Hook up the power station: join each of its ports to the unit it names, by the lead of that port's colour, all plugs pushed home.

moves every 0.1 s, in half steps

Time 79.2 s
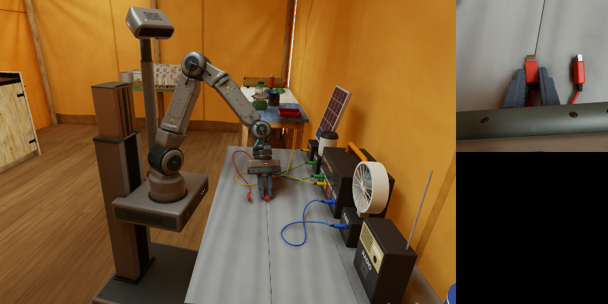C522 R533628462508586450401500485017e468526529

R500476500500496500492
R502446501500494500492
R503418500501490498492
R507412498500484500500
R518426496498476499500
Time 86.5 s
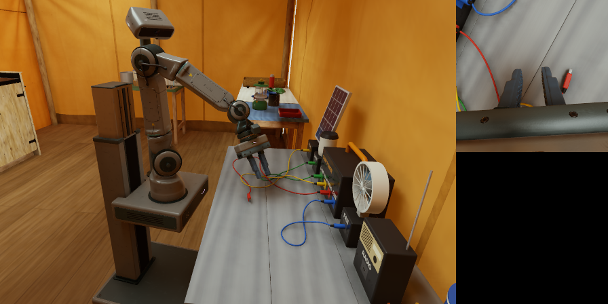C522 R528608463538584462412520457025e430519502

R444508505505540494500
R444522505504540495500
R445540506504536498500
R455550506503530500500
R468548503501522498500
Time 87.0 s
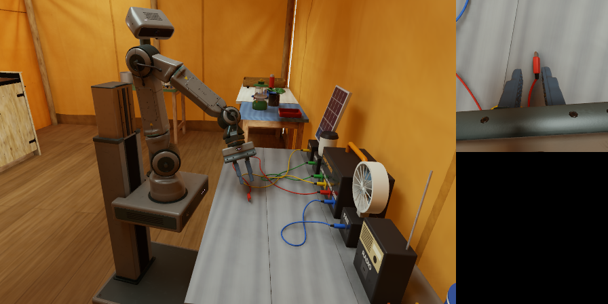C522 R515616464528584454404524486025e426520503

R482532501500512500500
hold
R500502500
hold
R501502498500500500494
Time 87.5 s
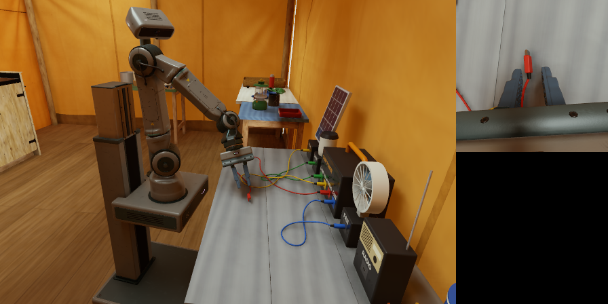C522 R514619464526584453404524489025e428519504

R499508489
R499518479
R499522479
R501522486
R500518493
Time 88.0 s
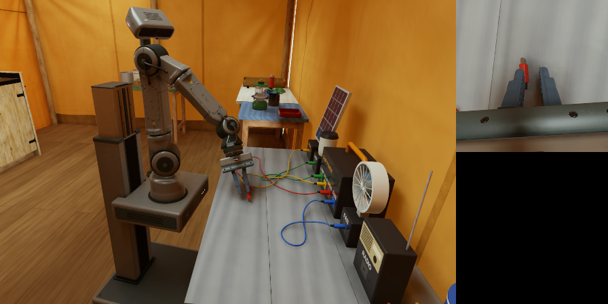C522 R514624460526584453404524489019e432519505

R502514497
R506508499
R512504501
R519502502
R523504503
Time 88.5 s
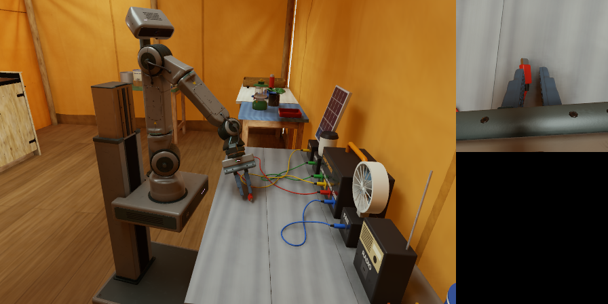C522 R515624460527584453404524489019e435519506

R523508503
R519510502
R517508501500496500500
R516502502500494500500
R516500502500494500500
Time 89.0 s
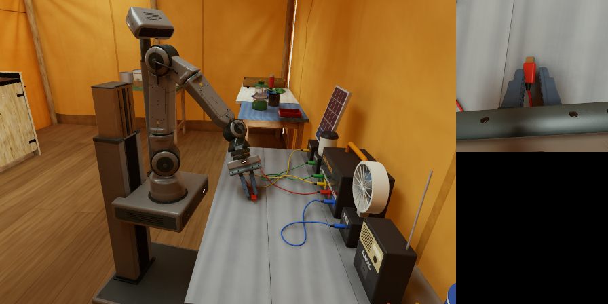C522 R521626461528584453404524487019e441519506

R516500502500494500500
R512500501
R506500499
R503504500500500507500
R500508500497500513500
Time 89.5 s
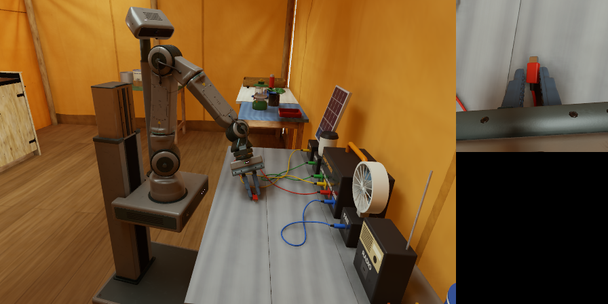C522 R523626461526585454403521485019e444519507

R502506501499500512500
hold
hold
hold
R500502500500500500507
hold
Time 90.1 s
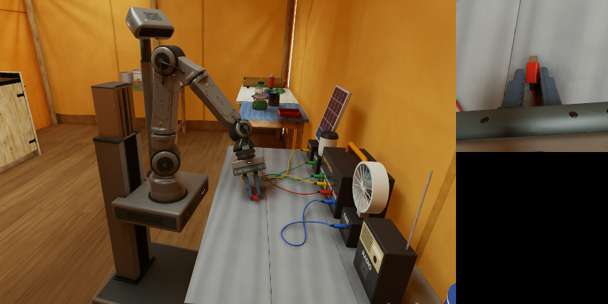C522 R523626461523585453403518485026e446519507

hold
hold
hold
hold
hold
hold
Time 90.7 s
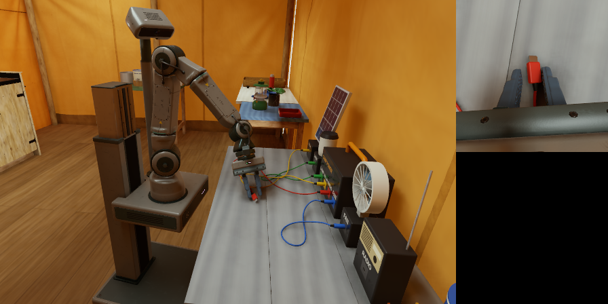C522 R523627461523585453403518485026e446519507

R496504499496500512497
R493506500495500524500
R497506500495500526496
R500504500497500520500
R501504498499500512497
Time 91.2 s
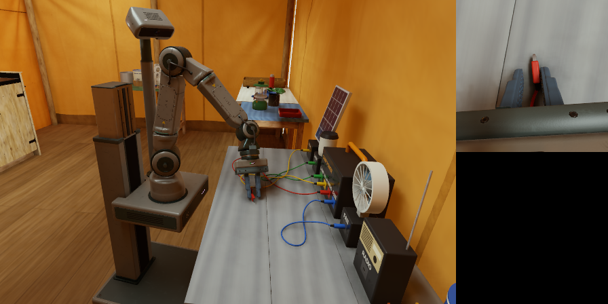C522 R522628461510586450401502484022e453520509

hold
R500500500500500500497
hold
R500500500500500500497
hold
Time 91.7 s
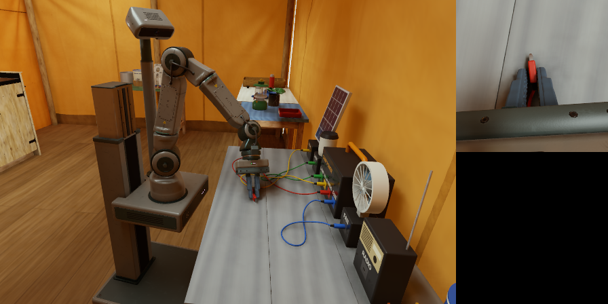C522 R522628461508586450401500484013e454520509

R501500498500500500497
hold
R500500500500500500497
hold
hold
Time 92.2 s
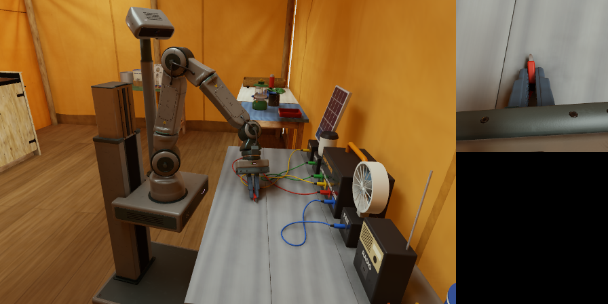C522 R522628461508586450401500484008e454520509

R500500500500500500517
hold
hold
hold
R500490500
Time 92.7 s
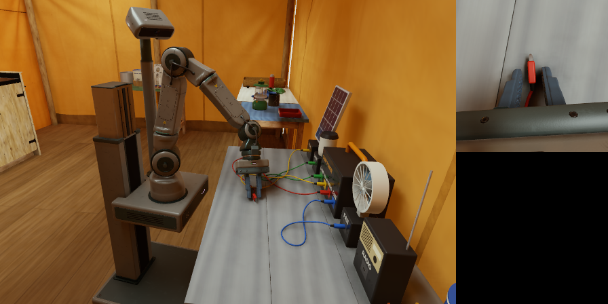C522 R522628461508586450401500484025e454520509

R500470500
R497456500501502496500
R492452504501502488500
R485464506503502480500
R481482508503502472500
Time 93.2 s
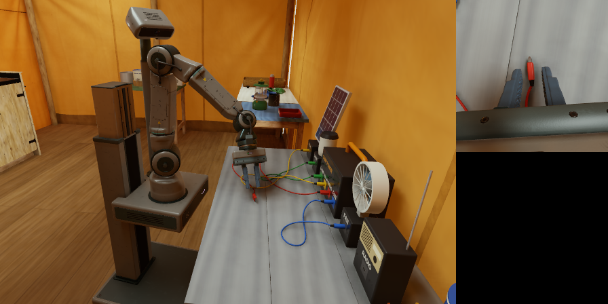C522 R520618462516586452402510486025e442519507

R481498508503502472500
R485504506504502478500
R491502506503502487500e469500488
R496500502500500493500
hold
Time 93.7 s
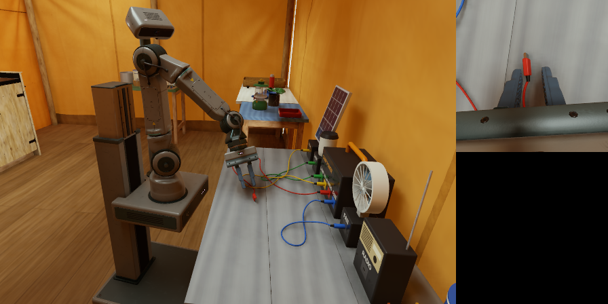C522 R518619463528584453404525487025e431519504

hold
hold
R500512493502500501494
R503522487502498501500
R504526485
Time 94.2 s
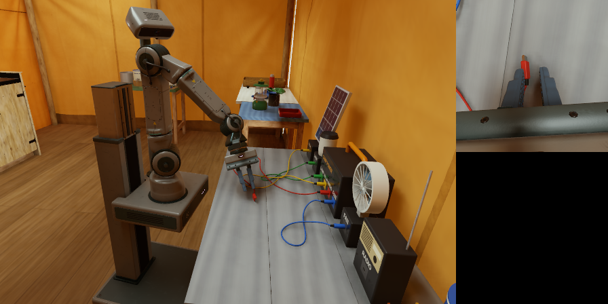C522 R518622461528584454404524486019e433519505

R503522487
R500518493
R501514498
R506508502
R512504501
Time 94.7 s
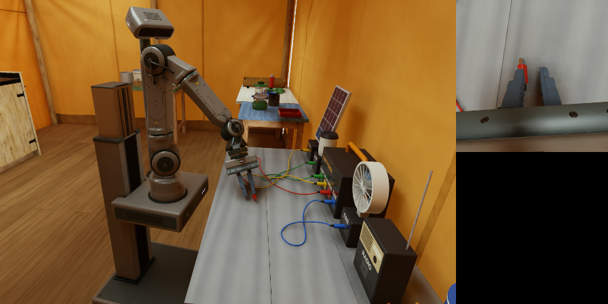C522 R519625460528584453404524486019e438519506

R519504502
R523506503
R522508501
R519510502
R516506502499498502500
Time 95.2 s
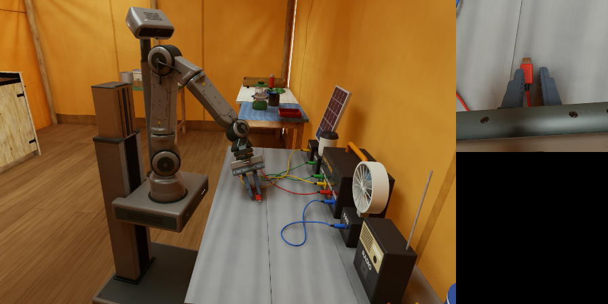C522 R524626461528584453404524486019e443519507

R518502503500494500500
R518500503500494500500
R514500501500494500500
R510500500
R504500501
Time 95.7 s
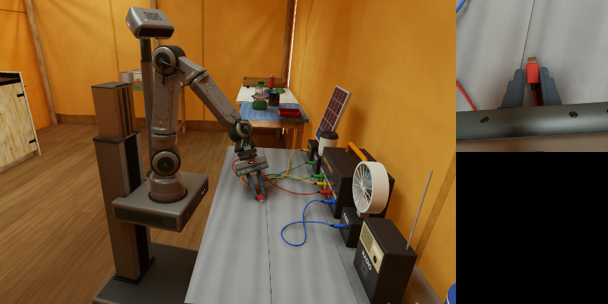C522 R527626461530584454405524482019e446519507

R503504500500500507500
R502508501497500513500
R503506500497500510500
R500502500499500504500
hold
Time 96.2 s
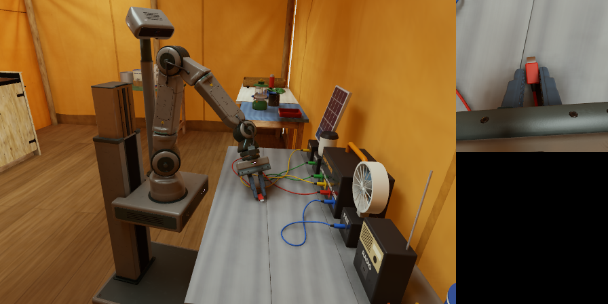C522 R527627461524585454403517482019e450520508

R500500500
R500500500499500502497
R500502500497500510496
R502504501495500519500
R502506501495500524500
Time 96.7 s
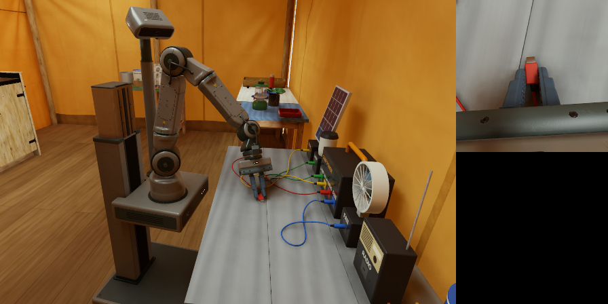C522 R528627461516586452402508481017e453520509

R500506500496500522500
R501506498497500513496
R501504498499500504509
hold
hold
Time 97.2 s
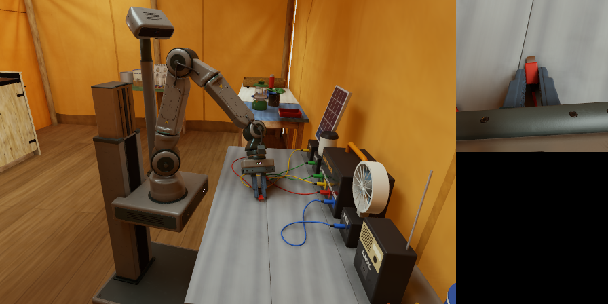C522 R528628461509586450402500481017e458521510

hold
hold
R500474500500496500490
R501444498500492500500
R500416497500490500500
R504412491500488500500
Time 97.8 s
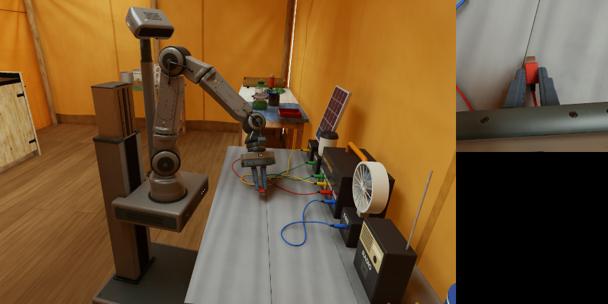C522 R528618461512586451403500477016e450520508

R516424462500478500500
R526448429498470499500
R536474404498464499500
R539490396498460499500
R541498390498460499500
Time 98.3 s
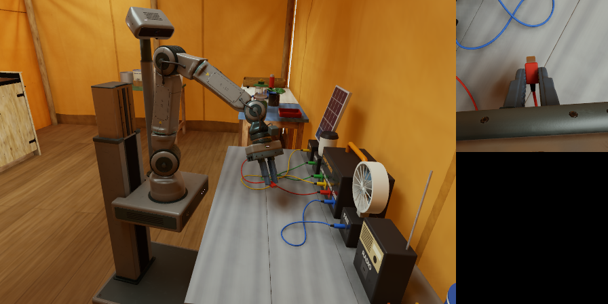C522 R535606444525586456412500452016e449519506

R538500388497460498500
R539500386497460498500
R539500389497460498500
R539500389498460499500
R538500391498458499500
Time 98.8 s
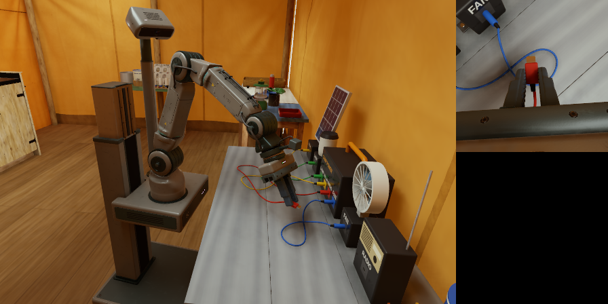C522 R545606416540585466434500425016e465524495

R538500391500458497500
R539500394498460496500
R537500395498460496500
R539502396500460497500
R538510401500460497500
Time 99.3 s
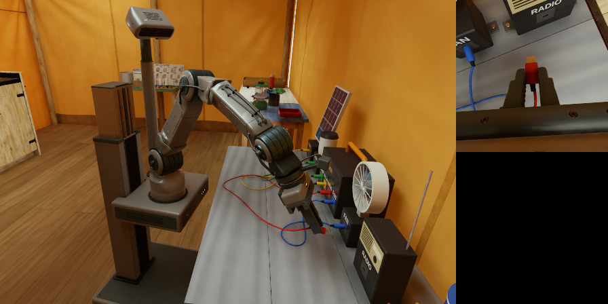C522 R555605388551584482465501406016e476537468

R540520412500464497500
R539536442500472497500
R537552471498480499500
R533554493498486499500
R526548499498492499500
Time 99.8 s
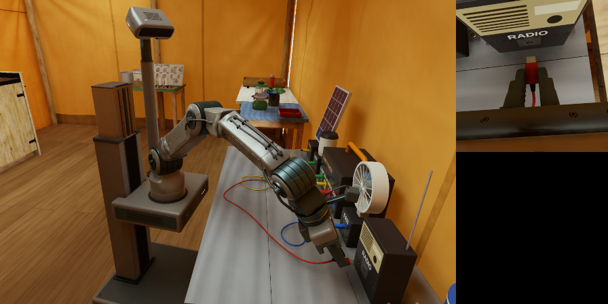C522 R564614375554584494487501401016e483556449

R514528501498496499500
R506510502
hold
R500500500
R501500498
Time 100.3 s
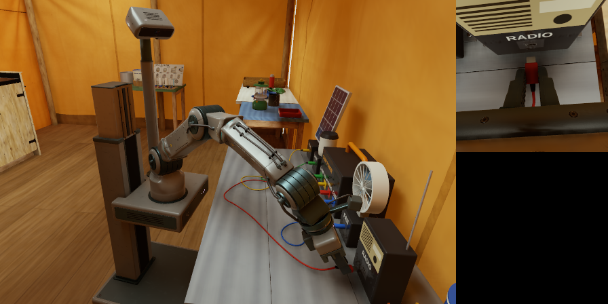C522 R567619375555583495490500400016e484558448

R510496497
R519494495500498500500
R521496496
R515500497
R511498499
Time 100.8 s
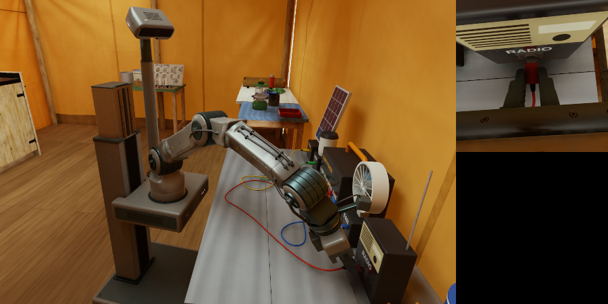C522 R571618374555583495491500400016e486562447

R511500499
R518500499500500497500
R524500498499500494500
R531502496500502493500
R535502494499502492500
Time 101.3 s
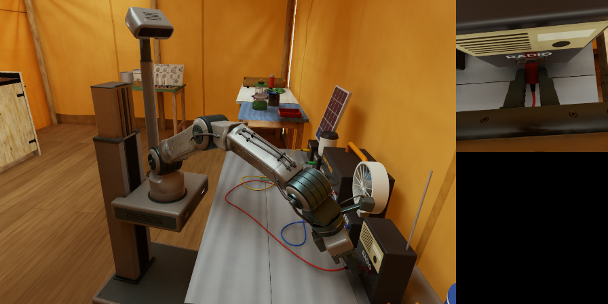C522 R572618374555583497491502400016e487564446

R535502497
R525500497
R514500498497500498500
R503500500497500500500
R502500501
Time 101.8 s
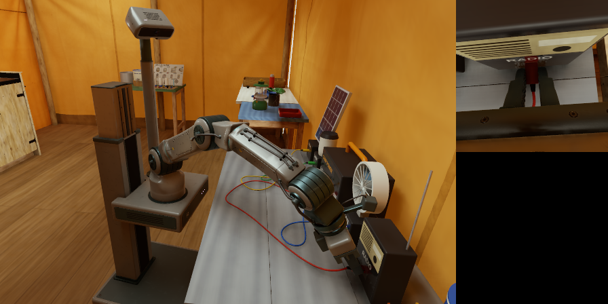C522 R573618374555584496491501400016e488565446

R502500501
R503500500
hold
hold
R503500500501500498534
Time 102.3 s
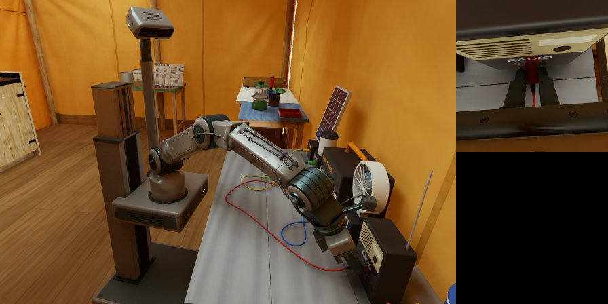C522 R573618374555583495491500400021e488564446

hold
R498502499500500500500
hold
hold
hold
R499496502
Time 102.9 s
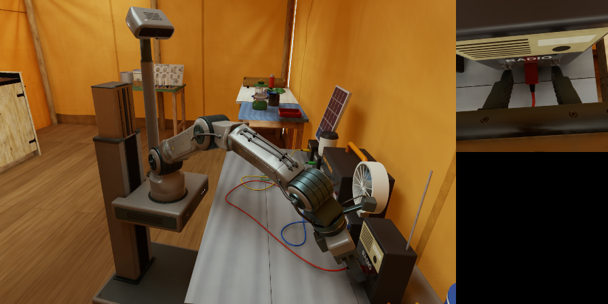C522 R573619374555583496491501400050e488564446

R489480501e497486510
R476460505
R461440505
R448434505
R438430505
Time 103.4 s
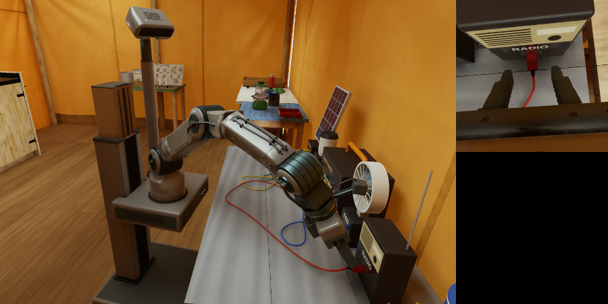C522 R565608375555583495491501400050e483556449

R431430508
R428432508
R430434507
R441446505
R456458504
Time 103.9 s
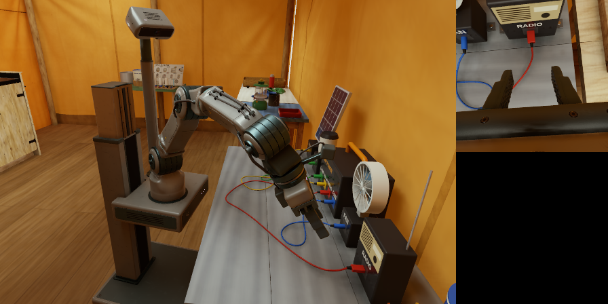C522 R548591376556583495491500400050e472544455

R476480502
R492494501
hold
hold
hold
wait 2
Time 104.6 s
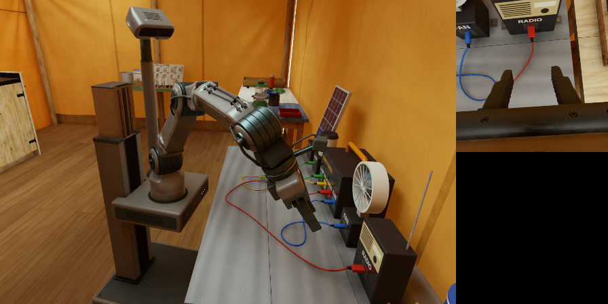C522 R545589377555583496491501400050e470543456

R500498500
hold
hold
hold
hold
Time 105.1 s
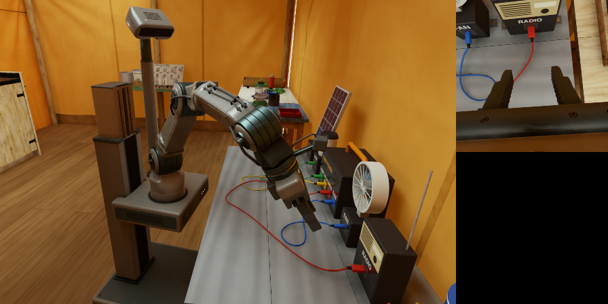C522 R545588377555583496491501400050e470543456

hold
hold
hold
hold
hold
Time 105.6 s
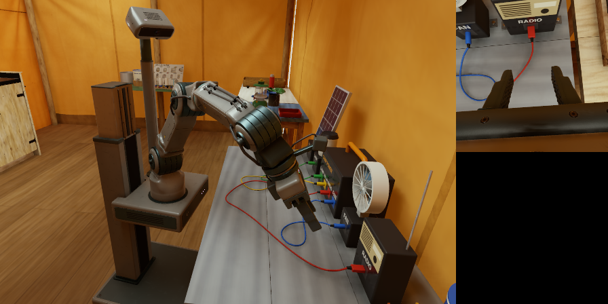C522 R545588377555583496491501400050e470543456

done
